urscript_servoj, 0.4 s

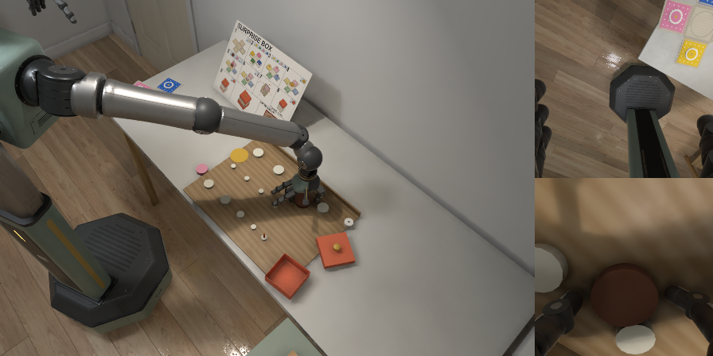R joints 63 64 -127 21 -43 47 -42, 337 -810 25, 0 1 -100, -43 90 0, 71, tips 0 -46 145, 23 101 131, 0 44 146, -23 103 129. L joints 131 39 -108 118 -84 32 -105, 448 184 396, 0 0 -100, 0 -100 0, 126, tips 0 76 145, 23 -74 147, 0 -74 147, -23 -74 147. Torso joints 808. Base. Camera -424 -1011 1252, 53 23 -82, 42 -91 1
servoj([1.1062, 1.1199, -2.2180, 0.3735, -0.7521, 0.8266, -0.7409]) # right
rq_move(111) # right
set_thumb([0.000, -0.046, 0.145]) # right
set_index([0.023, 0.101, 0.131]) # right
set_middle([0.000, 0.044, 0.146]) # right
set_ring([-0.023, 0.103, 0.129]) # right
servoj([2.2933, 0.6837, -1.8866, 2.0547, -1.4598, 0.5585, -1.8281]) # left
rq_move(0) # left
set_thumb([0.000, 0.076, 0.145]) # left
set_index([0.023, -0.074, 0.147]) # left
set_middle([0.000, -0.074, 0.147]) # left
set_ring([-0.023, -0.074, 0.147]) # left
set_torso([0.808])
set_base([0.000, 0.000, 0.0000])

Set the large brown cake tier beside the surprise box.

servoj([1.0844, 1.1055, -2.2284, 0.3526, -0.7242, 0.8492, -0.7152]) # right
rq_move(110) # right
set_thumb([0.000, -0.045, 0.145]) # right
set_index([0.023, 0.103, 0.129]) # right
set_middle([0.000, 0.044, 0.147]) # right
servoj([2.2922, 0.6763, -1.8864, 2.0484, -1.4600, 0.5602, -1.8279]) # left
set_base([0.000, 0.000, 0.0002])
